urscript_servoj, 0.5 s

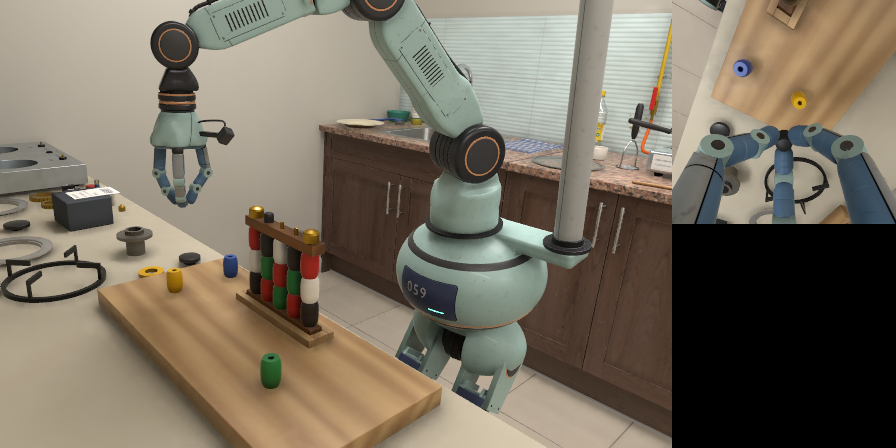R joints 22 27 80 3 66 -23, 510 -207 198, 0 0 -100, 100 -1 0, 10, tips 0 -13 146, 11 6 146, -11 6 146. Torso joints 279. Base. Camera 908 625 450, -64 -70 -31, -74 67 4
servoj([0.3904, 0.4725, 1.3891, 0.0589, 1.1551, -0.3961])
rq_move(237)
set_thumb([0.000, -0.013, 0.146])
set_index([0.011, 0.006, 0.146])
set_middle([-0.011, 0.006, 0.146])
set_torso([0.279])
set_base([0.000, 0.000, 0.0000])

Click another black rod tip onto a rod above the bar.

servoj([0.1957, 0.2832, 1.5890, 0.0354, 1.1429, -0.1942])
rq_move(255)
set_thumb([0.000, -0.003, 0.141])
set_index([-0.002, -0.001, 0.138])
set_middle([0.001, -0.001, 0.139])
